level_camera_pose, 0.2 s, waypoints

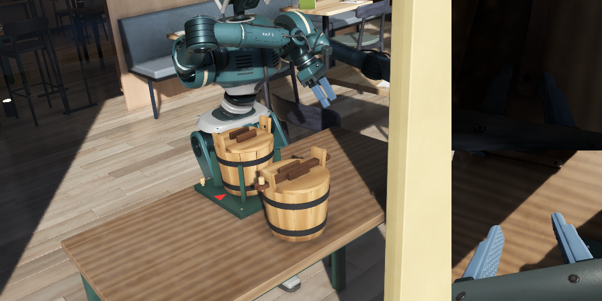R 258 502 1424, 44 87 -23, -47 0 -88, 56. L 544 738 1395, -49 80 -35, -58 0 82, 33. Base. Camera 756, -4 41 91, 99 11 0
R564626606544587477453500412056 L636685599451580465442500582033 B500500500

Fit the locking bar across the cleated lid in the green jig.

R565626606544587477453500412055 L636685598451580465441500581000
